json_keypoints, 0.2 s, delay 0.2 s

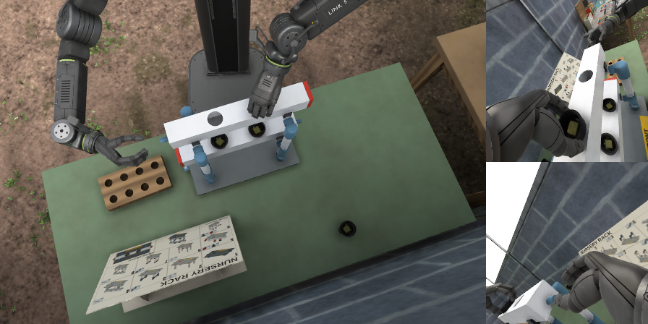R 606 -213 348, -28 96 0, 96 28 0, 24, tips 12 21 105, 18 58 105, 4 57 106, -10 58 102, -23 60 92. L 516 99 387, -1 0 -100, -87 49 1, 45, tips 13 -9 105, 18 -66 105, 3 -67 106, -11 -60 102, -23 -62 92. Base. Camera 881 44 1215, -25 1 -97, 4 100 0
{"right": {"points": [639.0, -327.9, 348.0, 584.7, -218.7, 347.6, 627.0, -206.5, 347.5], "thumb": [12.3, 21.0, 104.6], "index": [17.6, 57.8, 105.2], "middle": [3.7, 57.5, 105.6], "ring": [-10.4, 58.2, 101.8], "little": [-22.9, 59.8, 91.6]}, "left": {"points": [517.5, 98.1, 507.0, 488.0, 114.5, 387.3, 544.9, 82.7, 386.7], "thumb": [13.2, -8.8, 104.6], "index": [17.8, -66.5, 105.3], "middle": [3.3, -66.6, 105.8], "ring": [-10.7, -60.1, 101.9], "little": [-22.6, -61.6, 91.7]}, "base": [0.0, 0.0, 0.000]}

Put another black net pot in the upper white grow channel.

{"right": {"points": [638.9, -327.9, 348.1, 584.7, -218.6, 347.7, 626.8, -206.5, 347.6], "thumb": [12.1, 20.8, 104.8], "index": [17.6, 57.1, 105.6], "middle": [3.7, 56.8, 104.8], "ring": [-10.6, 59.0, 101.8], "little": [-23.0, 59.6, 92.1]}, "left": {"points": [518.2, 98.1, 510.8, 487.0, 115.4, 391.2, 547.2, 81.8, 390.5], "thumb": [13.0, -6.1, 104.6], "index": [17.9, -68.9, 105.5], "middle": [3.2, -69.0, 106.0], "ring": [-10.7, -62.1, 101.9], "little": [-22.6, -63.6, 91.7]}, "base": [0.2, 0.1, 0.000]}
